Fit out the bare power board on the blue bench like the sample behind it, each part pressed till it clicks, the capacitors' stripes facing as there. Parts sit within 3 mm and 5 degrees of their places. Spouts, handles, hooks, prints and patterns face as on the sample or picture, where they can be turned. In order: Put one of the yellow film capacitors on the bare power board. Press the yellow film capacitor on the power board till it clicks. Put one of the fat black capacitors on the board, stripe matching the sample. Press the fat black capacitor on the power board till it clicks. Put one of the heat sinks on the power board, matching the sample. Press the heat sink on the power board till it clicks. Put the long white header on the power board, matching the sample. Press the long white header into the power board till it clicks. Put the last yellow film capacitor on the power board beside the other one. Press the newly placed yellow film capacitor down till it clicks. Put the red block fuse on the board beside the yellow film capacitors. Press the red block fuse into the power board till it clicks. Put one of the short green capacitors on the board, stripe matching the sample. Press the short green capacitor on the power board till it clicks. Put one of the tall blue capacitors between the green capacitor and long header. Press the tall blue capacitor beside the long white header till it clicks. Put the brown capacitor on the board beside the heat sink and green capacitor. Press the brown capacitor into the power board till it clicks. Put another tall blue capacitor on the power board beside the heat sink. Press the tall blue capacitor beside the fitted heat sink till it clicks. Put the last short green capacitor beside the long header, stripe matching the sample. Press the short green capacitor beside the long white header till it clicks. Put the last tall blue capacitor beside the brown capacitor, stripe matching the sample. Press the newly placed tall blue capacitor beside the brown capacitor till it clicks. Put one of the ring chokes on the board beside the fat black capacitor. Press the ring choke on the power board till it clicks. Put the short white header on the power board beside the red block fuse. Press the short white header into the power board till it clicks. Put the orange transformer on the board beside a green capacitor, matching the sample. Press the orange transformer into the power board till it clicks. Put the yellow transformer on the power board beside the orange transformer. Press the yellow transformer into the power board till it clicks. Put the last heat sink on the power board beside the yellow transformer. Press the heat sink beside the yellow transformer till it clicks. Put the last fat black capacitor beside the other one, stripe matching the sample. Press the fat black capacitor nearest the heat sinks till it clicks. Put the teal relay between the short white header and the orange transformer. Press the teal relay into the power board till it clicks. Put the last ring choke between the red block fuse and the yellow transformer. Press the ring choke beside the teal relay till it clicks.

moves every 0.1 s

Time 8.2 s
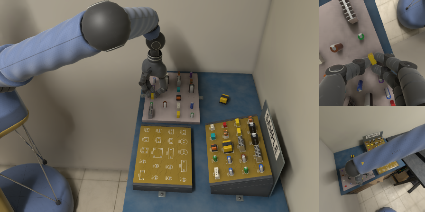C542 R495724524495600500413496550003t500486677i515513679m485510677e467592429

hold
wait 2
R499495500
R499490500
R498486500
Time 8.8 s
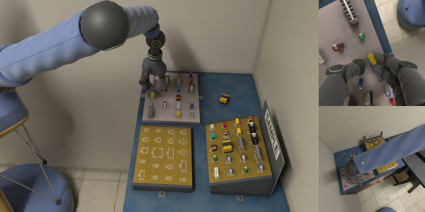C542 R495723524495600500413496550003t500486677i515513679m485510677e466591429

R498485500
R499489500
hold
hold
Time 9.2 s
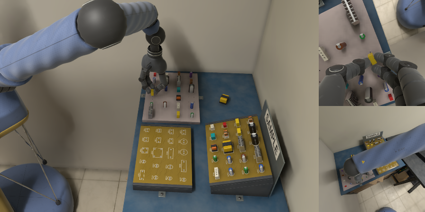C542 R495719524496600500413496550003t500486677i515513679m485510677e465589428

hold
R498493500
R498487498
R501483490
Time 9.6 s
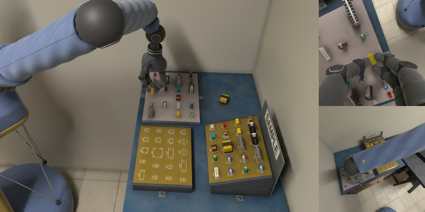C542 R495716523495600500413496550003t500486677i515513679m485510677e464588427

R505482479
R509485465499501500500
R512490456499501501500e490514464
R513495451499501501500e485507467
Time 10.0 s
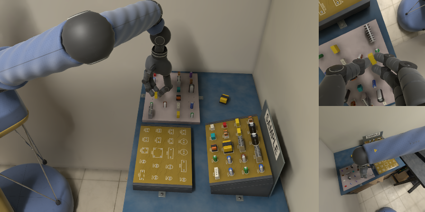C542 R500711507495600500414495551003t500486677i515513679m485510677e459591414

R513498450e480495475
R513497449498501500500e480496476
R513497449499502500500e483503475
R514499448499502500500
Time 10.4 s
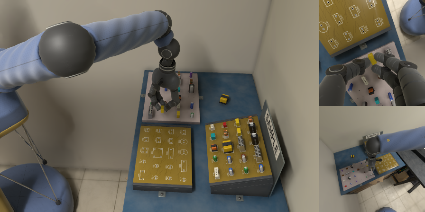C542 R506710485494600500415494553003t500486677i515513679m485510677e450591401

R514499449498501500500e485500482
R513500451498501500500e482484495
R512501454498501500500e483481499
R509503462e491494496
